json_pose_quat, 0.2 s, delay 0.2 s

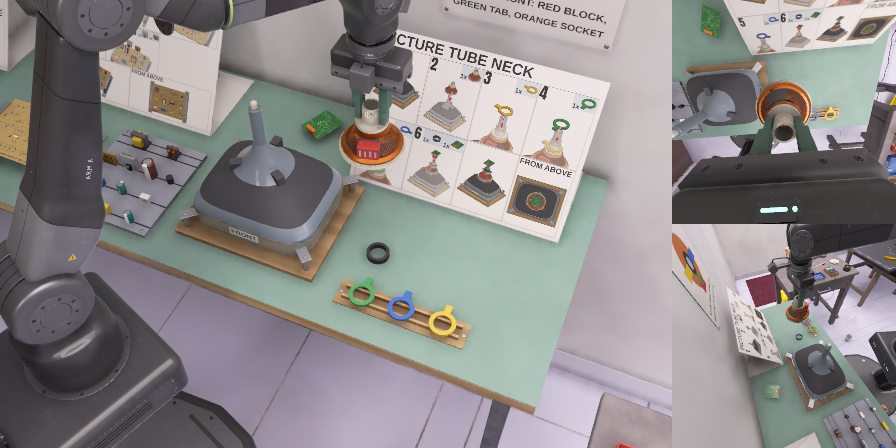R 592 -134 1067, 0 0 -100, 34 -94 0, 29. Base. Camera -37 -731 1878, 42 46 -78, 71 -71 -4
{"arm": {"position": [0.592, -0.134, 1.067], "rotation": [0.002, 0.985, 0.172, 0.000], "gripper": 0.029}, "base": [0.000, 0.000, 0.000]}

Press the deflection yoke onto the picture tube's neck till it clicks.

{"arm": {"position": [0.554, -0.051, 1.119], "rotation": [-0.001, 0.998, 0.068, 0.001], "gripper": 0.000}}
